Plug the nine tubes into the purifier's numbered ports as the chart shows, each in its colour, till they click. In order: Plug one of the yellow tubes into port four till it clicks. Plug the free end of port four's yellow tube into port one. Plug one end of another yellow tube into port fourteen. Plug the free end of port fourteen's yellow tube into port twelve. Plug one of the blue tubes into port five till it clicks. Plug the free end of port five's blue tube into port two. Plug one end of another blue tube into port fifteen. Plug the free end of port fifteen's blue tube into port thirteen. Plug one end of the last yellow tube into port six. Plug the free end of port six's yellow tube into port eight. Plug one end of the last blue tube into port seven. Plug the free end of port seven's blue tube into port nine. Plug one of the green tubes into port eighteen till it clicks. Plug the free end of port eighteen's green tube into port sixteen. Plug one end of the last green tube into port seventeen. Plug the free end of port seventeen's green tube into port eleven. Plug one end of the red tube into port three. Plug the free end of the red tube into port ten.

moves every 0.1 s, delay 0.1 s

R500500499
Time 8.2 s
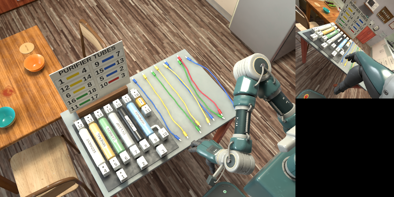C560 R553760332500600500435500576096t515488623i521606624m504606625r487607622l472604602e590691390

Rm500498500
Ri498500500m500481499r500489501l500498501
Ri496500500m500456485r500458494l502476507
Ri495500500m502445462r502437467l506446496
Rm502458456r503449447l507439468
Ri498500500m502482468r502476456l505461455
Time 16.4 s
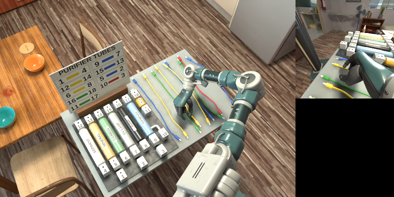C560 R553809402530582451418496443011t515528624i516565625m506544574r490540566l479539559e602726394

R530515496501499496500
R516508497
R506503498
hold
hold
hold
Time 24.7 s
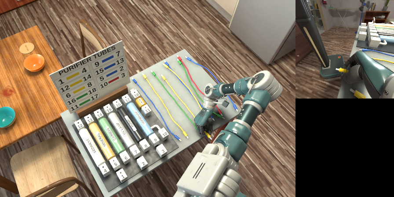C560 R575820384532581451416500446002t515535624i516560625m506543574r490540566l479539559e610717388

Rt503523491i504478490r500500497l501500497
Rm500500497r500500497l501501497
Rt503523490i504478490m500500497r500500497
Rm500500497l500500498
Rm500500497r500500497l500500498
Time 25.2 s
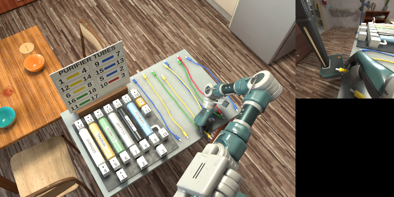C560 R575820384532581451416500446000t515537623i516558625m507544569r490540561l479540555e610717388

Rm500500497l500500498
hold
Rm500500497r500501498l500501498
R498495500499499501500
R496488501497498502500
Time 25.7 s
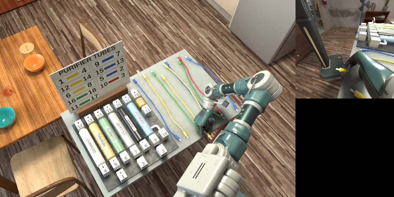C560 R575819384532581451416500445000t515537623i516558625m507544565r490540558l479541552e610717388

R492478502495496505500m500501498r500501499l500501499e503502498
R486470501492494508500
R481467499490491511500
R477469498488490513500r499501499
R474473497487491514500
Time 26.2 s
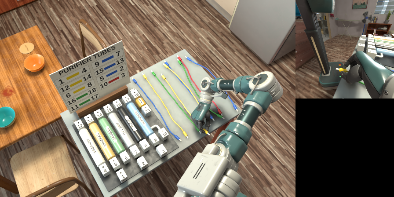C560 R567806384527578443425480437000t515537623i516558625m507545563r490541557l478542551e610718388

R472476496487491514500
R471479495488492514500
R471481495488492515500
R471483495488493515500
R470484495488494516500
